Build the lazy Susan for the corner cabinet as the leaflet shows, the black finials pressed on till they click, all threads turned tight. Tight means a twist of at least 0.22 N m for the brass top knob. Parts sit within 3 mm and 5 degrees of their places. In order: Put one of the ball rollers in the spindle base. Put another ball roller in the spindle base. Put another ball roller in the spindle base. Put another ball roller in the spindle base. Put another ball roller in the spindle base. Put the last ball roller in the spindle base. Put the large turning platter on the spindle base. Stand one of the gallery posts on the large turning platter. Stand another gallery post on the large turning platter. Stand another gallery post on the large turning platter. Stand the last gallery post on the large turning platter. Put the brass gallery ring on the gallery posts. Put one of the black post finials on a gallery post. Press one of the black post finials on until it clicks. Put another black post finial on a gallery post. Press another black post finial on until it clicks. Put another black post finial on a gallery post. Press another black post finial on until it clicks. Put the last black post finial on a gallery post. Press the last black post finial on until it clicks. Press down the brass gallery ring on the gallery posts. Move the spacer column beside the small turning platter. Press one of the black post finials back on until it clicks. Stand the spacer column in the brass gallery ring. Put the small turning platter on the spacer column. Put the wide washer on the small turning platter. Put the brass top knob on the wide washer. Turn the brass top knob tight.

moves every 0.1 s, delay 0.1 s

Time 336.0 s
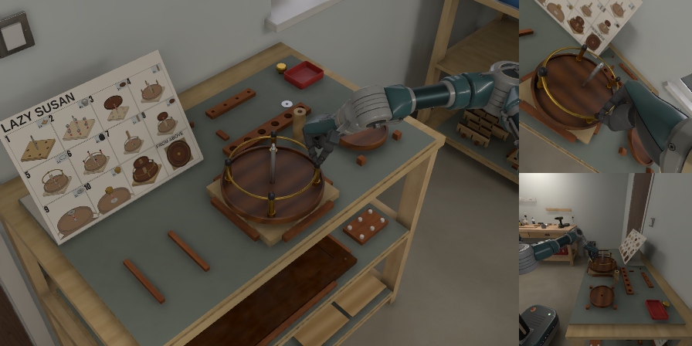C545 R530736495500600500423500563000t513539624i517549625m506544568r490541561l479540555e629693505

hold
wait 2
R502502499t503507498i501494498l500500501e501502500
R502494499t503502499i500501500m500499502r500500502l500500502e500502500
R501493499t502495500i499509500m500499504e500502500
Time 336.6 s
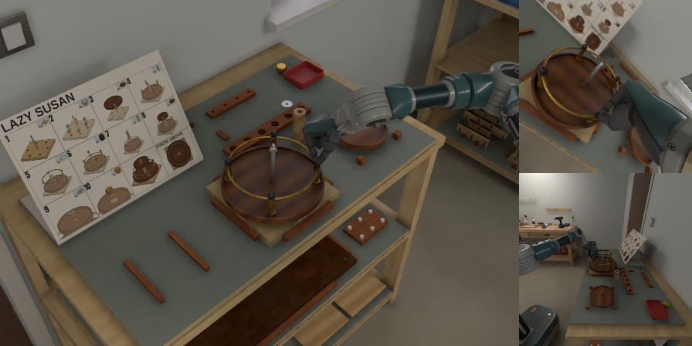C545 R530736495501600500423501563000t513540624i517550625m506544570r490541562l479540556e629693505

Rt502493500i499511500m500500504l500500502
Rr499500502l500500502
R501497498
R500491499
